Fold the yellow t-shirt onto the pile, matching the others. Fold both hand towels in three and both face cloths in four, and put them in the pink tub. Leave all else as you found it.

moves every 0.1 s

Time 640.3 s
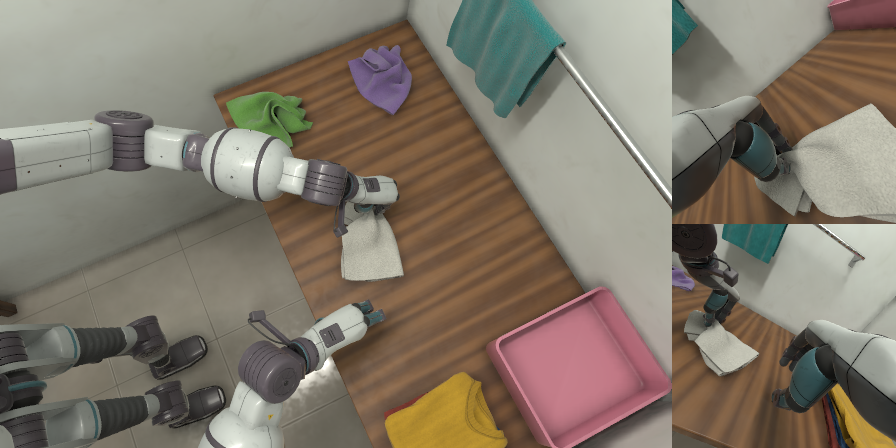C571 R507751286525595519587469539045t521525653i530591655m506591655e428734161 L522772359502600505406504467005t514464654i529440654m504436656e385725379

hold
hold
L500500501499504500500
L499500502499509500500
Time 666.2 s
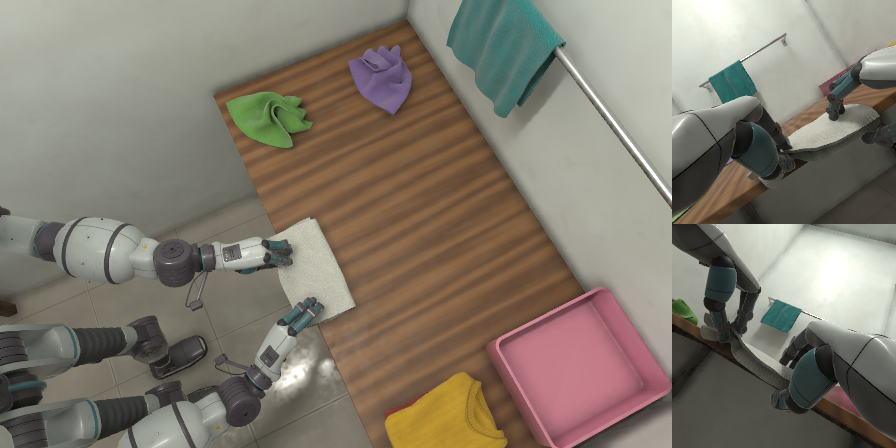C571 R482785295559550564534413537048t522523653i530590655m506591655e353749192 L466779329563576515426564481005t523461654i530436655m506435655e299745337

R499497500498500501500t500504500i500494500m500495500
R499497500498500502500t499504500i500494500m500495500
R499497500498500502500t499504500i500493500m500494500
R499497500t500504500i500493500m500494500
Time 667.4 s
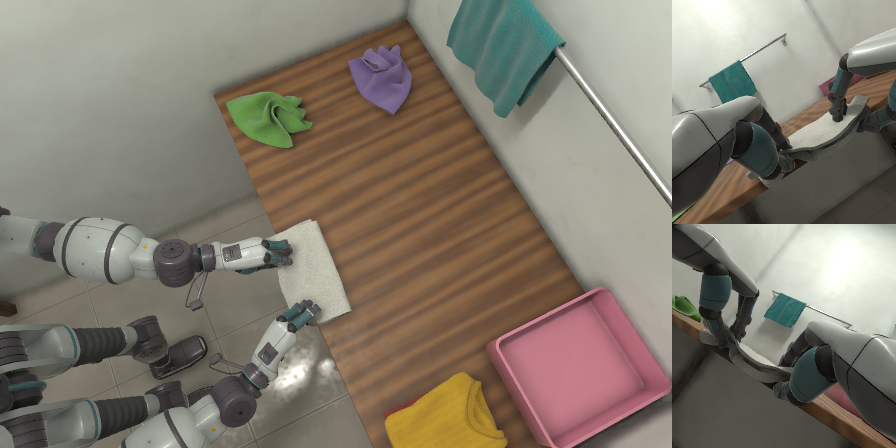C571 R481781295556558559539419543016t522537654i530572656m505574655e356747182 L466779329563576515426564481005t523461654i530436655m506435655e299745337

R499497500498500502500t500506500i500495499m500493499
R499497499498499502500t499506500m500494500
R499498499t499507499m501493499
R499498499499500501500t499508499m501492499
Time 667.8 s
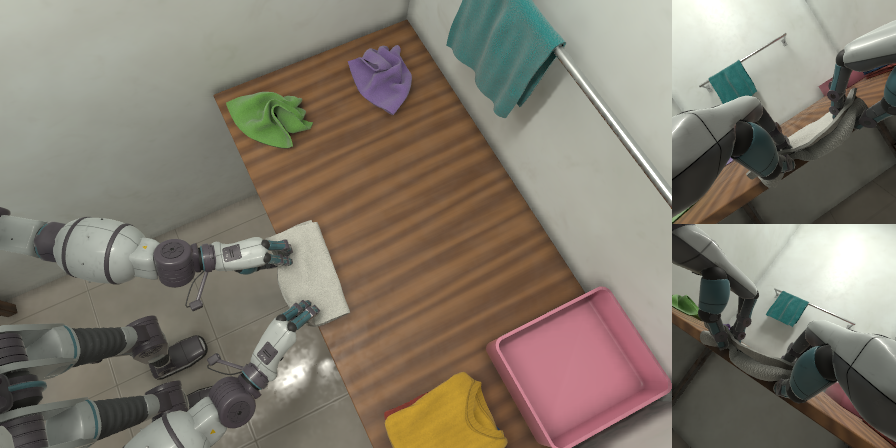C571 R480780295554561558541420545009t522541654i530571656m506570656e359746177 L466779329563576516426564481005t523461654i530436655m506435655e299745337

R499498500t500503499i499495498m501497498
R500499500499500501500t501515496i499487496m500493497
Rt502526491i499480493m501490495
Rt503535486i499475490m501487494
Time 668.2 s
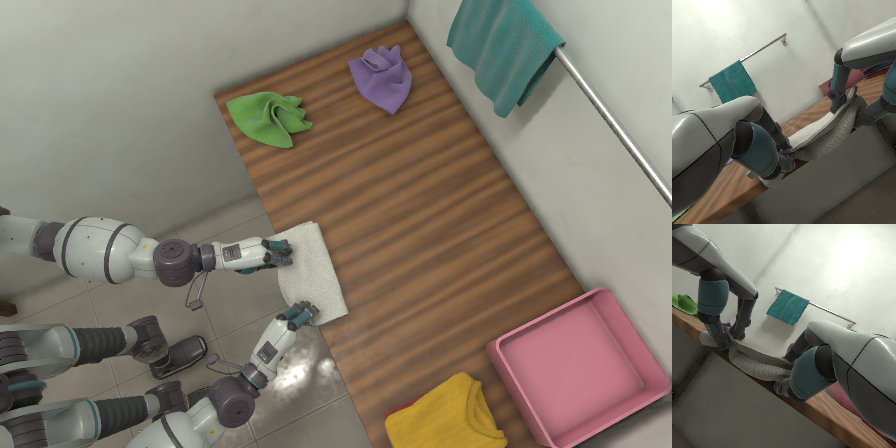C571 R480780295554562558542421545006t522542654i530569655m506568655e360746176 L466779329563576515426564481005t523461654i530436655m506435655e299745337

hold
hold
Rm500488494
R502500500m500487494 L502500501
R510493503499500501500 L509495504
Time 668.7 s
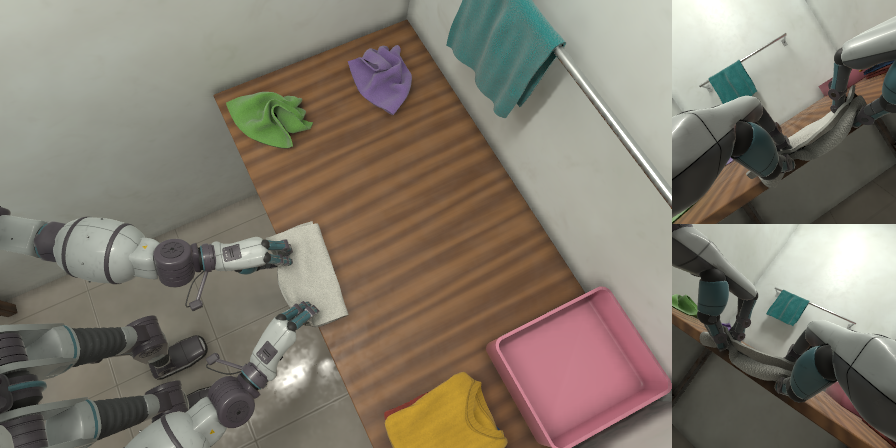C571 R480780295554562558542421545004t521543654i528568655m505567655e360746176 L466779329563576515426564481005t523461654i530436655m506435655e300745337

R518485506497501503500i501476490 L518489507500501501500
R524481508496501503500 L524484508500502501500
R525482508496501503500t504534486 L525484508500502501500
R524483507496501504500 L525484508500502502500e529497533
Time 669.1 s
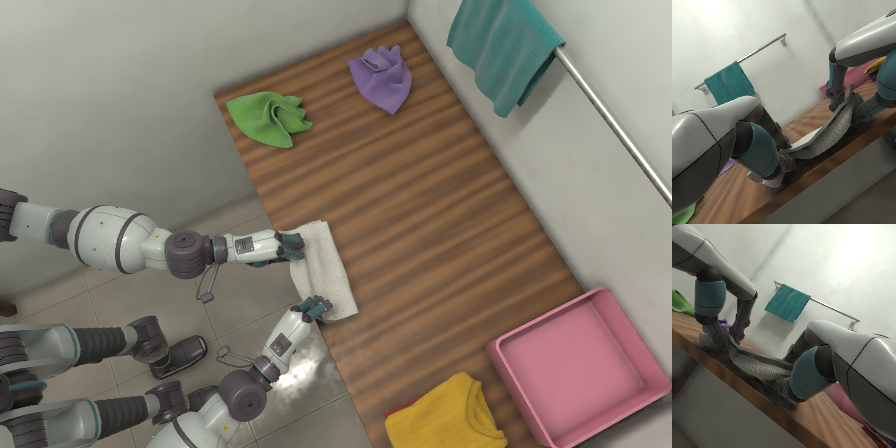C571 R489773298552566554545425548004t521543654i528568655m505566655e377746168 L475773332562577514425564483005t523461654i530436655m506436655e309746346

R523482506496501504500 L525483507500502502500e532495535
R525482505496502504500 L528482507500503503500e535494534
R526482504496503505500 L530484506500504504500e538493534
R528481503496505506500 L534482506501505504500e544490537
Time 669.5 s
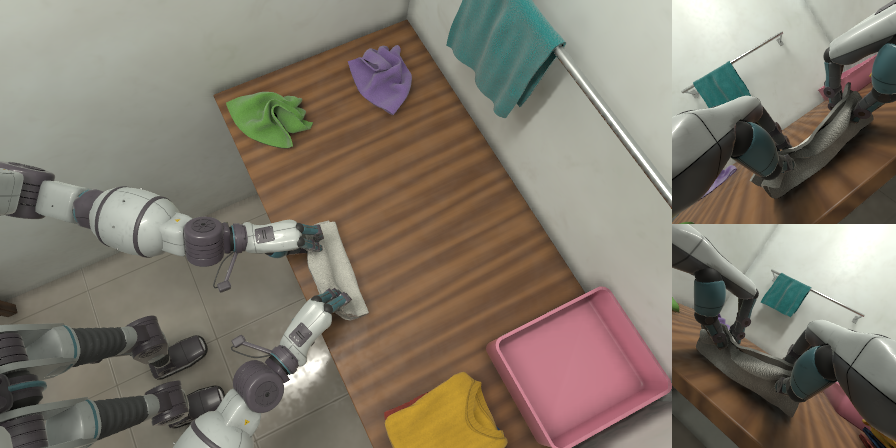C571 R499766300549572549551430550004t521543654i528567655m505566655e400743162 L486766334560579512422561486005t523461654i530436655m506436655e324744360

R528482503496506506500e548490497 L536482506501506504500e547486539
R527481503496507506500 L537482505502507505500
R527481502496508507500 L538482505502508506500
R526482501497509508500 L538482505502509506500
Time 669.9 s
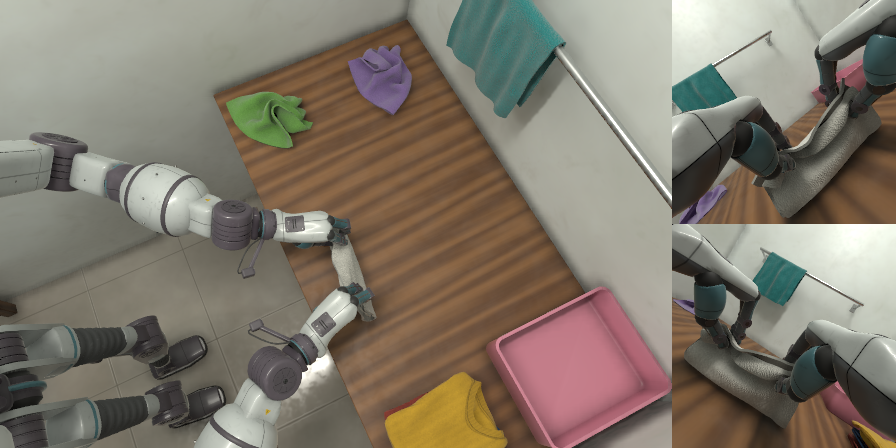C571 R511758301547579540563438548004t521543654i528567655m505566655e417740163 L502759336555583509417556495005t524461654i530436655m506436655e344737375

R524482502497509507500 L537483505503509505500
R520483503498509506500 L534484505503509505500
R518483503498509505500 L531484505502509505500e542467530
R517483503498510505500t505535486 L530483505502509505500m501512494
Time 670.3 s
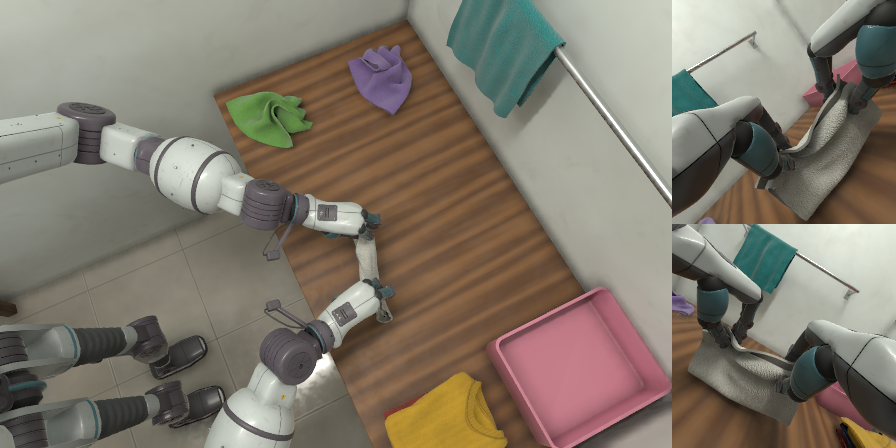C571 R519753301544583533573445541004t520543654i528567655m505566655e425740171 L515753338551586507414550506004t524461654i530436655m506437655e363726387

R516483504499510505500 L529484506502509504500
R515485504499510504500 L528486505502510504500
R514485505499510504500e512505527 L528486505503510504500t501462485
R513485505499510504500m502487494e512504528 L528485505503510503500
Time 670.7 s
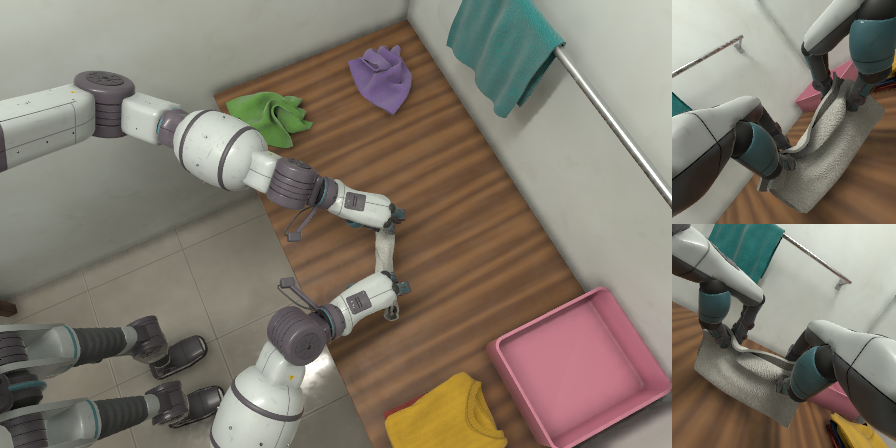C571 R526745303543587525582451529004t520543654i528567655m505566655e430743183 L528745339546589504413544521004t525462654i530436655m505438655e378712395

R513486505499510504500 L528487504502510503500
R512486505499511504500i500477490 L527487504502510503500
R511487505499511504500 L525487503503510503500
R510487505500511504500 L524488503503510503500
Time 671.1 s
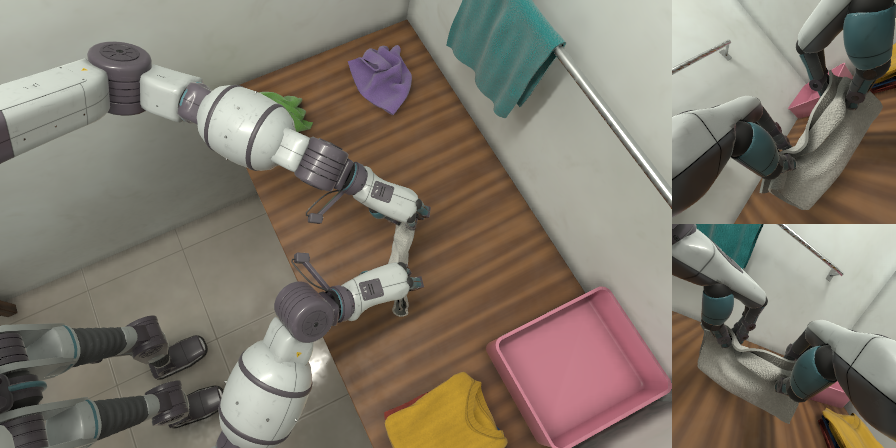C571 R531740304541589518588456518003t521543654i532566655m506566655e433744196 L538741340543590501415540534004t525462654i530436655m505438654e392698400

R508488506500510503500 L523489503503510502500
R507489506500510503500 L522489503502510502500
R506490506500511503500 L520490502502510502500
R505489506500511502500 L519490502502510501500e525465500
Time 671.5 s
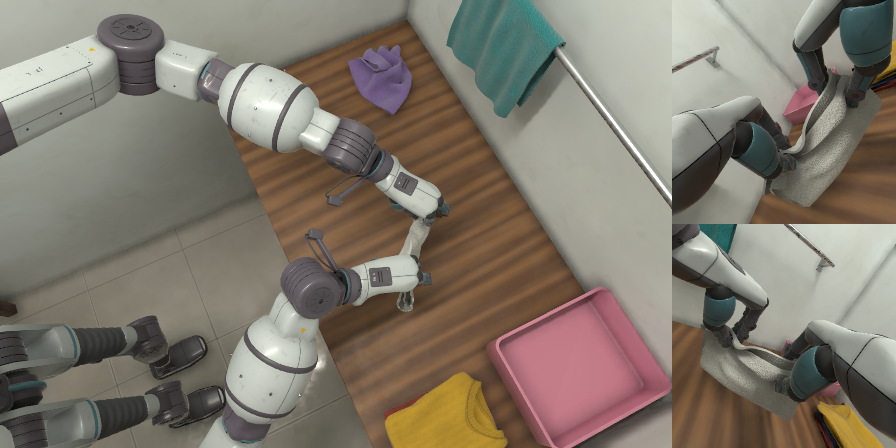C571 R534736306539591513592460504003t522543654i535565655m506567656e435745209 L547736341540592498419536547004t526462654i530436655m505439654e403683402

R504490506500510502500e506497526 L517492501503509501500e523471497
R503491506500510502500e514494518 L517492501503509500500
R502492506500510501500e520490512 L516493500502510500500
R501493506500510501500e523488509 L514494501502510500500
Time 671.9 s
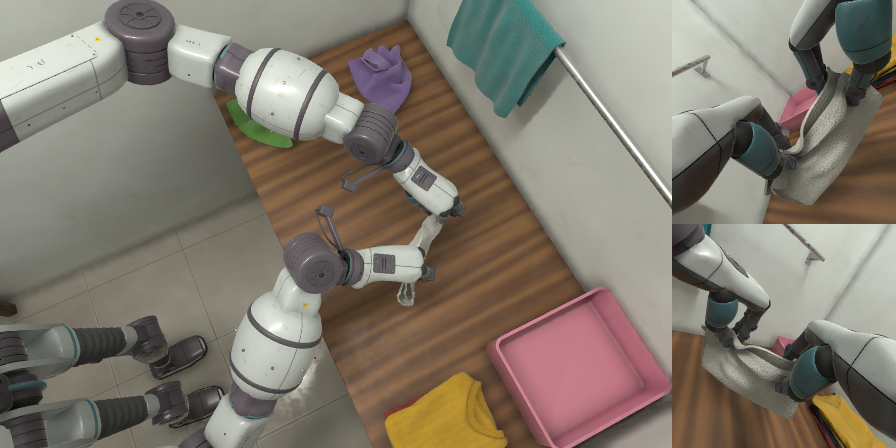C571 R536732309538592507592463488003t521543654i535565655m506567656e440743218 L555732341539592496427533560003t527461654i530436655m505439654e412674400

R501492507500510501500e522488511 L514493500502510500500
R499494507500510501500e514492516 L512495499501510500500
R498495507500510501500e506495520 L510495499501509499500
R498496505500506501500 L506497500501505499500
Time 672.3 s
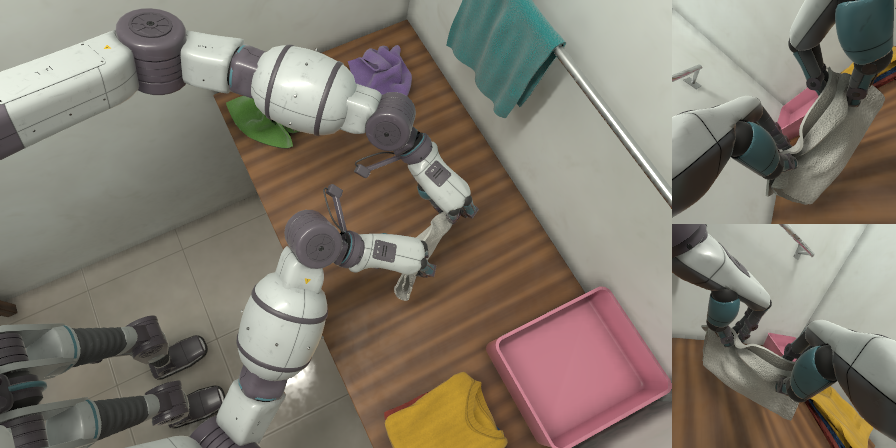C571 R537729312538592502590464474003t521543654i535565655m506567656e446739224 L559729340538592492437532571003t528461654i530436655m505439654e417675395

hold
R499500499500500500500
hold
hold
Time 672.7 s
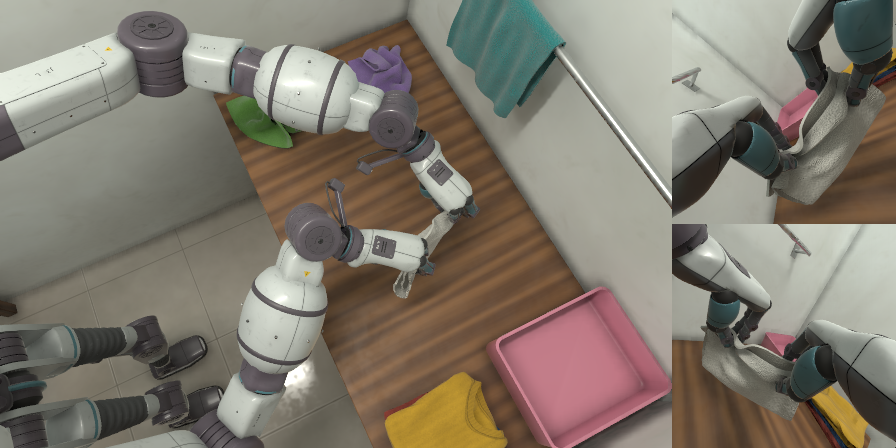C571 R536729312538592502589464472003t521543654i535565655m506567656e446739226 L560729340538592492438532572003t528461654i530436655m505439654e417675394

hold
hold
hold
hold
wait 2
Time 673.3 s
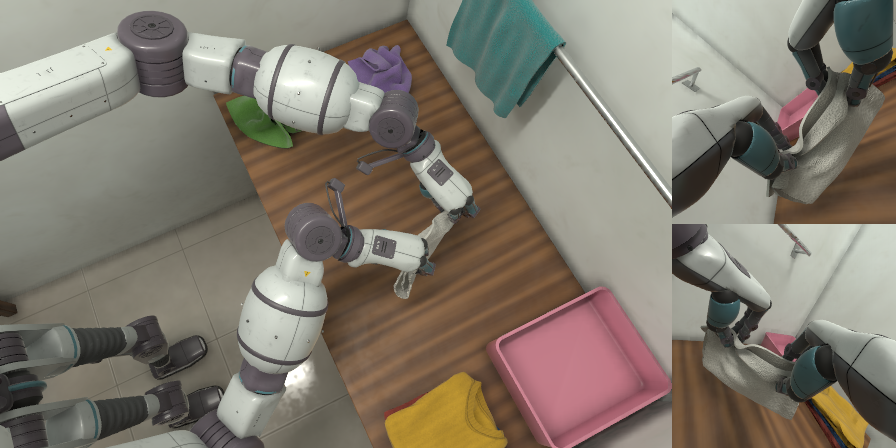C571 R536729313538592502589464472003t521543654i535565655m506567656e446739226 L560729340538592492438532572003t528461654i530436655m505439654e417675394

L501501500500501499500
R499497499500500499500 L501498499498501498500
R498494498499501497500 L501496499496502496500
R498491498499501495500 L501493499495502494500
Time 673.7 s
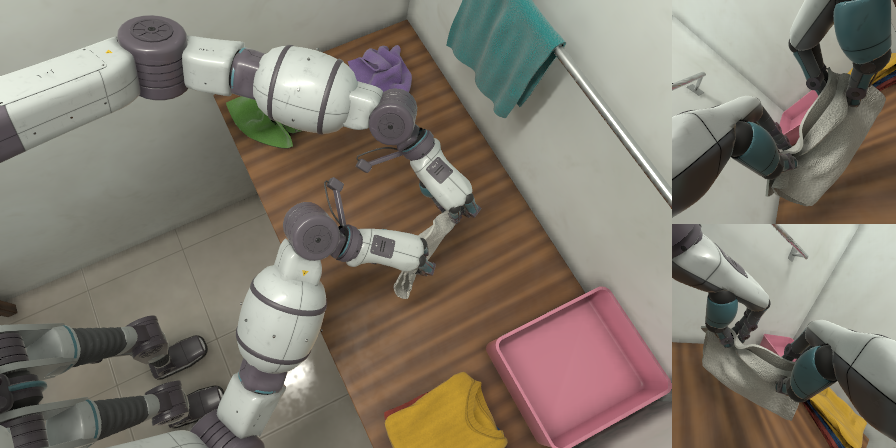C571 R536728312540592501588462471003t521543654i535565655m506567656e446739226 L560727340540591488440536572003t528461654i530436655m505439654e416677394

R498491498499501495500 L500493499494502494500
R498491498498501495500 L501493499494502494500
R498492499498501496500 L501494499495502494500
R499496499
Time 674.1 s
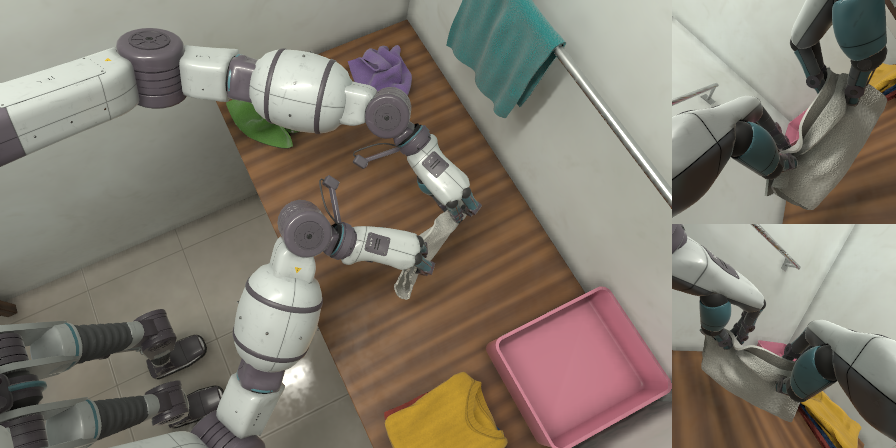C571 R536724311546589498584456470003t521543654i535565655m506567656e447739225 L560724339547586480446546570003t528461654i530436655m505439654e414684393

L501500500499500498500
hold
hold
hold
